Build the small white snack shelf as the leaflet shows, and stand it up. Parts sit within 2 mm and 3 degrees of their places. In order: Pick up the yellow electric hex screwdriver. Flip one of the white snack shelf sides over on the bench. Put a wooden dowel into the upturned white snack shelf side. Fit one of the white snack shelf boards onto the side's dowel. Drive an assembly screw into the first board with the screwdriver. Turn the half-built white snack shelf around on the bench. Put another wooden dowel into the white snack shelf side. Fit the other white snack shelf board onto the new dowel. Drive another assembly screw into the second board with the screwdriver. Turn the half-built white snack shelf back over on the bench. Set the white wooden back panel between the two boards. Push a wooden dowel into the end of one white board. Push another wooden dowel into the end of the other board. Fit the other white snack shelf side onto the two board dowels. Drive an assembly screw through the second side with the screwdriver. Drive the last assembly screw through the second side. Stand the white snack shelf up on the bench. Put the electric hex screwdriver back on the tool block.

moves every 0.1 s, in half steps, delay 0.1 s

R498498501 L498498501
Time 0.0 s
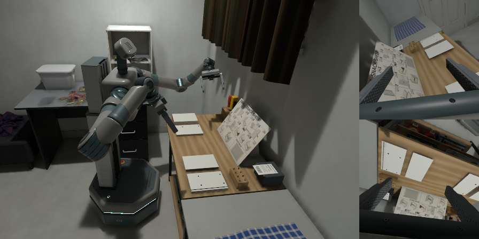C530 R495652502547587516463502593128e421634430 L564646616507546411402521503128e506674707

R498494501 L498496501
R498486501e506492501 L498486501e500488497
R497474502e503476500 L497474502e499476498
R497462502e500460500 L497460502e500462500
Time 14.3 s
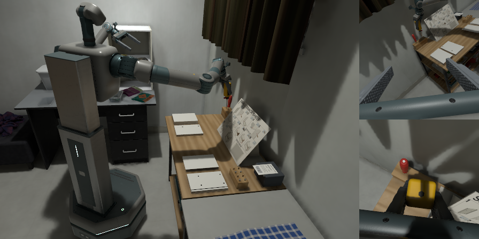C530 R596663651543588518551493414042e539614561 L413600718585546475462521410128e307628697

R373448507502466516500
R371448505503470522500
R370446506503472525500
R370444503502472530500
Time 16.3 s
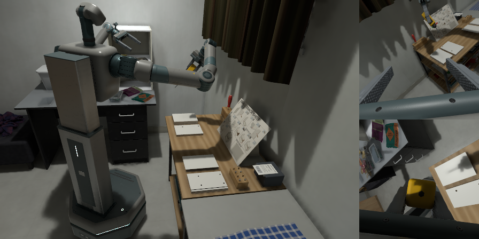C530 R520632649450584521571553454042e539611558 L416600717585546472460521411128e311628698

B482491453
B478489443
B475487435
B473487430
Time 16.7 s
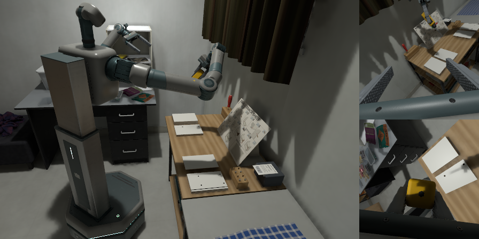C530 R532632618454584528564554445042e539611531 L439600699580546461447521418128e327628697

B473487428
B474488429
B475488434
B478489442
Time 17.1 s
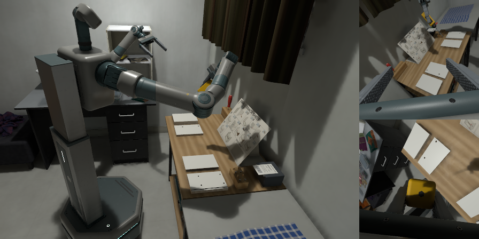C530 R542632563462584539549554431042e525611472 L471600665568546443429521432128e365628687

B483491453
B488494466
B493496480
B498498491
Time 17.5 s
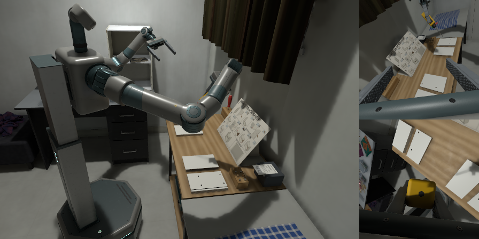C530 R542632539466584543541554427042e517611452 L482600647562546436423521440128e379628681

B502495489
B505488476
B507480461
B509474449
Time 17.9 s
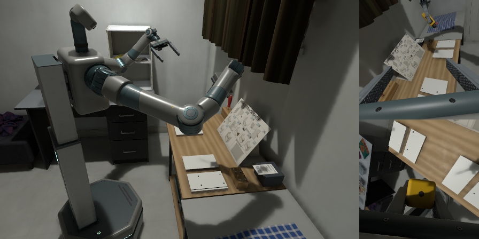C530 R546631525470584544536553423042e514611437 L494600638557545431419521446128e395628677

B510469439
B511466432
B511465429
B511466429
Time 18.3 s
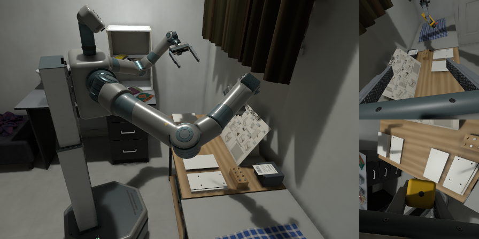C530 R554632485477584550522554419042e508611410 L523600605544546423410521461128e426628665

B510467432
B510470438
B509474448
B507480459
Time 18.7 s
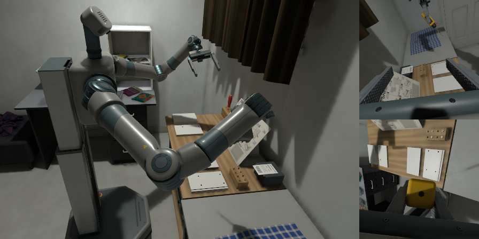C530 R554632440488584553505554416042e493611374 L546600563528546416404521480128e465628641

B504487473
B502494487
hold
hold
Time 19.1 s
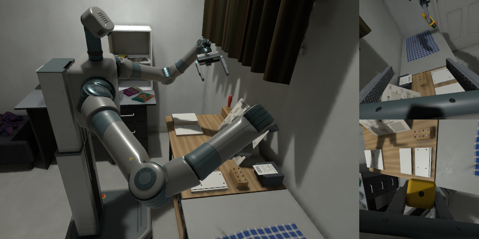C530 R551632424492584554499554416042e485611360 L553600548522546414403521486128e480628629

hold
hold
hold
hold
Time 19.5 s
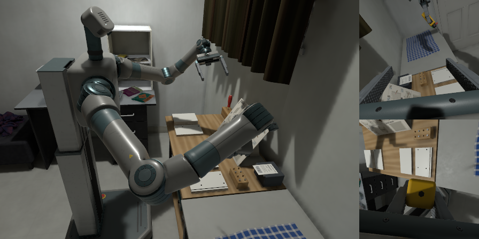C530 R551632425491584554500554416042e485611361 L553600549522546414403521486128e480628629

hold
hold
hold
hold
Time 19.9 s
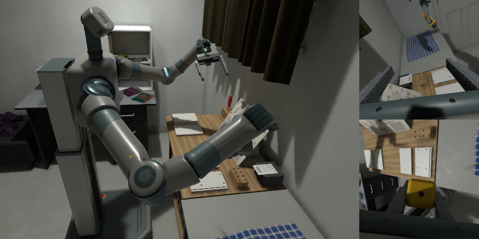C530 R551632425491584554500554416042e485611360 L552600549522546414403521486128e480628629

hold
L499538523505498497460
L501580546511496495460
L502610565514494492460
L501614568514494492460
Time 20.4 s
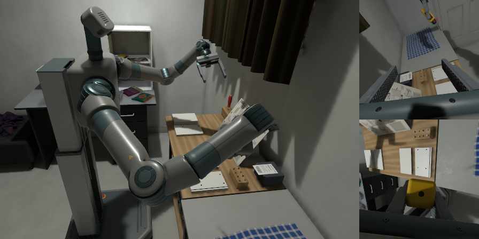C530 R552632425491584554500554416042e485611361 L553606552524548416404523486091e477631630

L503614567516494491460
L502614562516494491460
L503614564516494491460
L502614565516494491487
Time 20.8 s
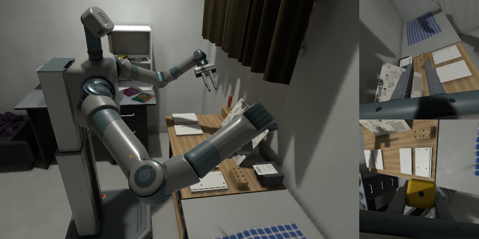C530 R551632425491584554500554416042e485611361 L554630565530555422406530484000e464641637

L503614567514492492500
L503614567517492493500
L502614565517494493500
L503612564516494491500
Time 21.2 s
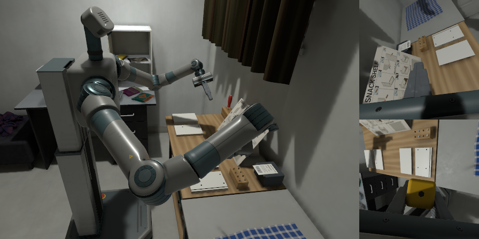C530 R551632425491584554500554416042e485611361 L555648575536559428408535483000e456646639

L503614564516494491500
L503612564514492492500
L503612567516492491500
L503612567516492491500
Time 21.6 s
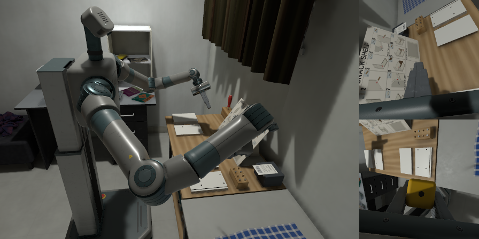C530 R551632425491584554500554416042e485611361 L556669587541564435410541484000e447652641

L503614567517494493500
L503614564517494493500
L503614564516494491500
L503612564516492491500
